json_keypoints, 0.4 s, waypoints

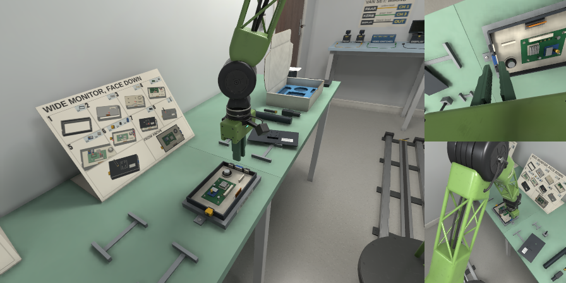R 732 -95 862, 0 0 -100, 54 84 0, 15. Base. Camera 762 425 1246, 7 -85 -52, -100 -4 -8
{"arm": {"points": [731.2, -95.3, 982.1, 722.1, -109.9, 862.1, 741.2, -80.4, 862.2]}, "base": [0.0, 0.0, 0.000]}

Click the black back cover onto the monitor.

{"arm": {"points": [731.4, -95.4, 1018.3, 722.1, -109.9, 898.2, 741.2, -80.4, 898.3]}}
